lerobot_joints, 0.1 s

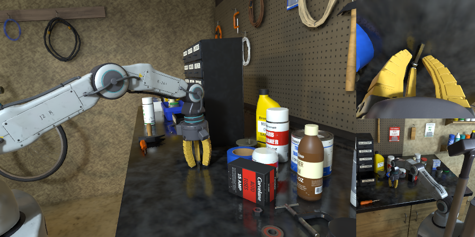R joints 11 61 50 67 -87, 632 -111 10, 5 -1 -100, -97 24 -5, 30. Torso joints 541. Camera 86 -630 324, 66 73 -20, 73 -68 -8
{"j1.pos": 11.1, "j2.pos": 60.5, "j3.pos": 49.9, "j4.pos": 66.7, "j5.pos": -86.9, "grip.pos": 30, "t1.pos": 541.2}

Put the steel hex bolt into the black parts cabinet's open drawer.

{"j1.pos": 11.0, "j2.pos": 61.0, "j3.pos": 50.1, "j4.pos": 66.1, "j5.pos": -86.9, "grip.pos": 29, "t1.pos": 541.1}
